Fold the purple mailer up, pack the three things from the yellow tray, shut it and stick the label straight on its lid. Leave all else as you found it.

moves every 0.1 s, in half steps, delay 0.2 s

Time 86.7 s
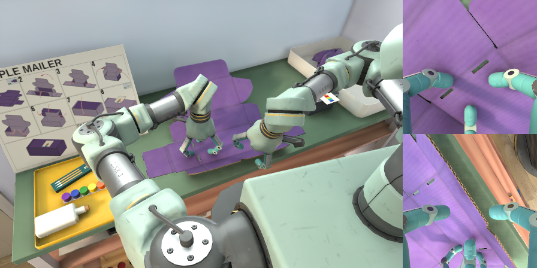C546 R541648375489594533433517428059t500462639i532519639m468519639e606585393 L502663388500600501486499599052t500536636i529484635m471484635e447607344

R519500501496490505500t500506493
R539502504491480509500i496498495m504498495
R556502510485470515500t500502497i498498498m503499498 Lt500498500i499500500m501500500
R569500512483464519500m502499499
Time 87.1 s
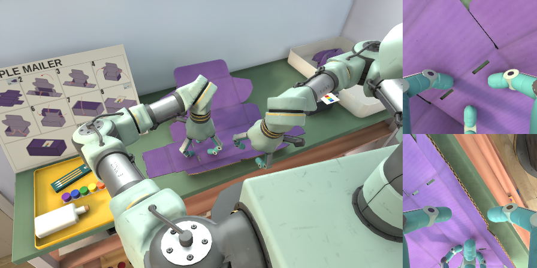C546 R542648375488594532434516426051t500466636i529517635m471517635e608586393 L502664388500600501486499599051t500535634i528484634m471484634e447607344

R572496515481460520500t500501500 L501510493
R572492515481460520500t500501502i498499499m502499499
R570490519481460520500t500503501i493496497m507496497
R563490527481460520500t500499501i499500500m501499500
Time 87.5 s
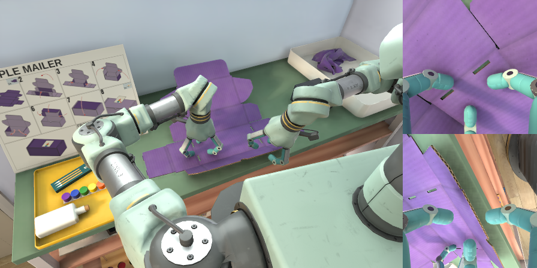C546 R552649377474595520448504415046t500468633i527515633m473515633e632590388 L502664388500600501485499599049t500533634i528484633m472485633e446607344

R554492539481460520500t500500499i502501501m498501501
R544492551481460520500
R537494559481460520500
R532494562484458520500
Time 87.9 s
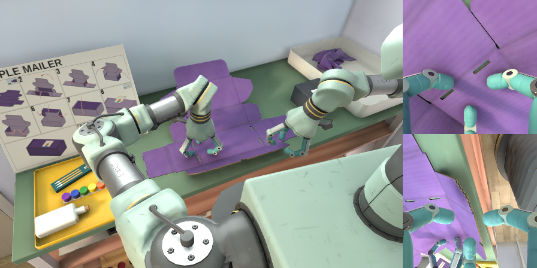C546 R562648381462592502470489405042t500469634i525514632m476514632e655592378 L502664388500600501485499599049t500533634i528485633m472485633e447607344

R529498561484458520500
R523514554485464518500
R515544540487472514500
R506566524493482508500
